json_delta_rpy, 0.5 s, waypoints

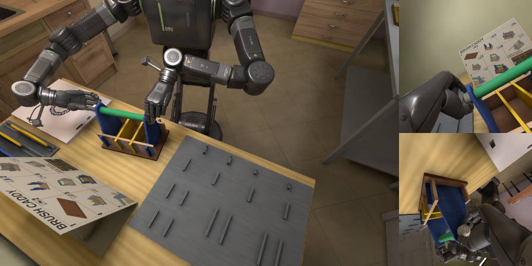R 462 -244 177, 8 100 0, -69 5 -72, 23, tips 14 27 125, 21 66 126, 4 64 125, -12 59 121, -28 61 109. L 476 -9 185, 41 -17 -90, -91 6 -42, 14, tips 15 -25 124, 15 -64 125, 7 -45 63, -10 -43 56, -22 -42 51. Base. Camera 868 255 720, -56 -12 -82, -19 98 -1

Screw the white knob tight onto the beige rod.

{"right": {"position": {"x": 0.7, "y": 0.7, "z": -1.2}, "rotation": {"roll": -3.6, "pitch": -38.1, "yaw": 1.3}, "grip": 0.44, "thumb": {"thumb_x": 0.7, "thumb_y": -9.0, "thumb_z": -1.1}, "index": {"index_x": -0.2, "index_y": 10.7, "index_z": -0.1}, "middle": {"middle_x": -0.2, "middle_y": 10.6, "middle_z": 0.0}, "ring": {"ring_x": 0.0, "ring_y": 13.4, "ring_z": 0.0}, "little": {"little_x": 0.0, "little_y": 13.5, "little_z": 0.0}}, "left": {"position": {"x": 0.0, "y": -0.1, "z": -0.1}, "grip": 0.00, "thumb": {"thumb_x": 1.2, "thumb_y": -20.3, "thumb_z": -5.4}, "index": {"index_x": 3.2, "index_y": 20.7, "index_z": -7.5}, "ring": {"ring_x": -0.1, "ring_y": -0.2, "ring_z": -0.1}, "little": {"little_x": 0.3, "little_y": 0.0, "little_z": -0.1}}}
